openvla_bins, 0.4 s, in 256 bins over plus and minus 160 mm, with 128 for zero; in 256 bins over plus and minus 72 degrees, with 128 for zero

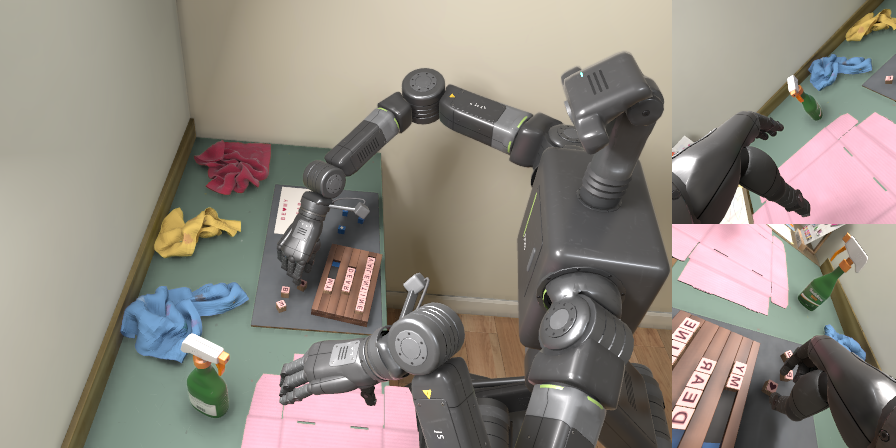R -73 112 1247, -8 71 70, -45 60 -66, 15, tips 15 25 124, 15 69 125, 7 43 74, -10 40 66, -21 40 59. L -7 239 812, -8 71 70, 97 21 -10, 96, tips 15 12 123, 21 -106 124, 4 -106 125, -13 -107 122, -28 -104 102. Base. Camera 1014, 8 -71 -70

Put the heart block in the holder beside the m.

127 135 136 128 128 128 40 128 128 128 128 128 128 128 128 128 128 128 128 128 128 128 128 128 128 128 128 128 255 128 128 128 128 128 128 128 128 128 128 128 128 128 128 128 128 128 128
